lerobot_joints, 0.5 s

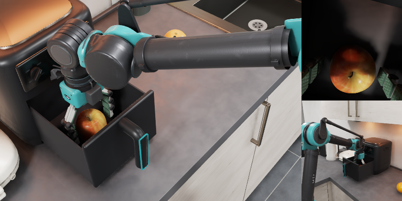R joints -17 16 111 0 90 16, 775 135 58, 0 0 -100, 1 -100 0, 97. Camera 222 472 819, 48 -47 -74, -73 -68 -5
{"j1.pos": -17.2, "j2.pos": 15.9, "j3.pos": 111.3, "j4.pos": -0.1, "j5.pos": 89.9, "j6.pos": 16.4, "grip.pos": 84}

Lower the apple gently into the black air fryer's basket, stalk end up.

{"j1.pos": -17.3, "j2.pos": 14.7, "j3.pos": 108.5, "j4.pos": 0.0, "j5.pos": 90.0, "j6.pos": 16.5, "grip.pos": 85}
